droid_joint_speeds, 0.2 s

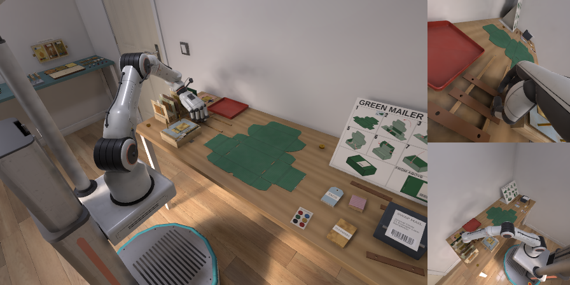R joints -32 50 74 -62 97 105, 641 212 9, 0 -4 -100, 1 -100 4, 3, tips 25 47 154, 26 82 156, 9 61 99, -14 57 89, -30 56 80. Torso joints 477. Base. Camera -144 -701 749, 55 58 -60, 66 -74 -10

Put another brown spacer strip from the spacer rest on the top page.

[0.00, -0.16, 0.00, -0.06, 0.17, -0.16, 1.00, -0.005, 0.006, 0.000, 0.000, -0.005, 0.000, 0.000, 0.000, -0.010, 0.000, 0.002, -0.012, -0.001, 0.002, -0.008, 0.000, 0.000, 0.000, 0.00]
